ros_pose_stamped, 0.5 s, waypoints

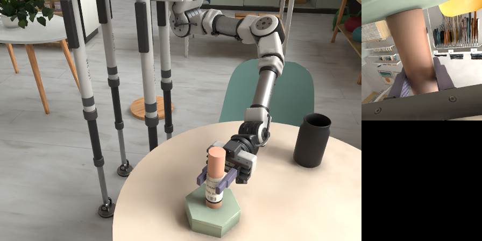R 400 -731 847, -44 -90 0, 90 -44 1, 37. Camera 420 -1257 1360, -13 82 -55, 99 16 0
pose: {position: {x: 0.3999, y: -0.7306, z: 0.8468}, orientation: {x: 0.599, y: 0.373, z: -0.599, w: 0.378}}
gripper: {position: 0.0372}

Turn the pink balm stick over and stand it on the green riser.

pose: {position: {x: 0.3997, y: -0.7309, z: 0.8446}, orientation: {x: 0.595, y: 0.378, z: -0.601, w: 0.377}}
gripper: {position: 0.0552}
